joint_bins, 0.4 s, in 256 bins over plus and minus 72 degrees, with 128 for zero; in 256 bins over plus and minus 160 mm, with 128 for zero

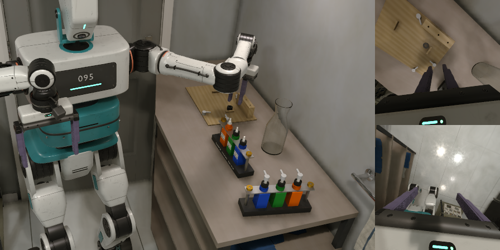R joints 121 47 -91 121 -61 97 -104, 333 -168 257, 0 0 -100, 0 -100 0, 128. L joints 94 31 88 105 87 90 -12, 104 642 113, 1 0 -100, 82 57 1, 34. Torso joints 326. Base. Camera 1310 -381 1088, -67 45 -58, 49 87 10

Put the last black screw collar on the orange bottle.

128 128 128 128 128 128 128 255 125 152 136 113 131 122 178 67 128 128 128 128
